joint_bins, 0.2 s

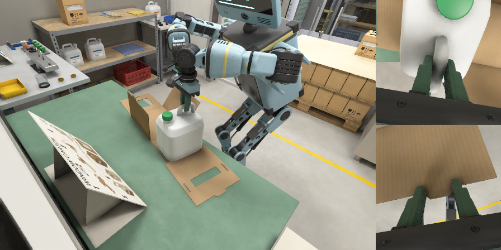R joints 135 10 -103 90 -68 84 61, 465 -2 939, -12 -4 -99, 25 -97 0, 39. L joints -27 136 62 91 -68 85 55, 552 284 1018, 3 0 -100, 25 -97 1, 18. Torso joints 374. Base. Camera 796 964 1503, -28 -73 -63, -94 32 4

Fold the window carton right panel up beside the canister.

127 119 131 101 133 139 112 66 128 128 128 128 128 128 128 0 128 128 128 128
